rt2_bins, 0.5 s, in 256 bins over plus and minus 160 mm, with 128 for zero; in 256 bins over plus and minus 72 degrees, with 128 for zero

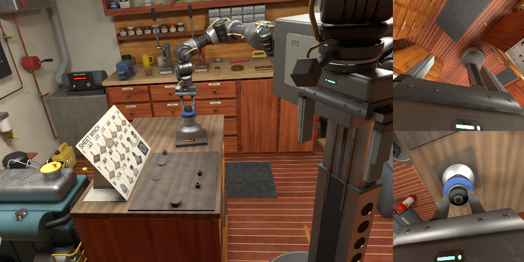R 292 -681 192, 0 0 -100, 85 -52 0, 42. L 466 428 543, 0 0 -100, 0 -100 0, 110. Base. Camera 772 694 771, -31 -84 -44, -92 39 -9

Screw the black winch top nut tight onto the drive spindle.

0 128 128 128 128 128 62 171 128 128 128 128 128 128 0 128 128 128
